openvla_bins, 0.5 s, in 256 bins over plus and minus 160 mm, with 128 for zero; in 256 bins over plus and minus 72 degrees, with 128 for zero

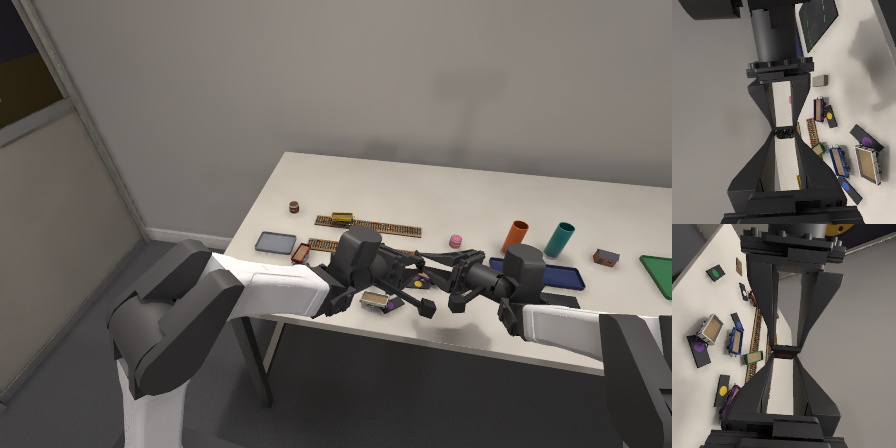R 186 81 716, -67 -32 66, 15 -94 -30, 26. L 167 86 692, 65 -14 75, -15 94 31, 26. Camera 714, 0 -75 -66

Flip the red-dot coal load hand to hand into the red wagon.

128 128 128 128 128 128 149 128 129 129 128 128 128 75
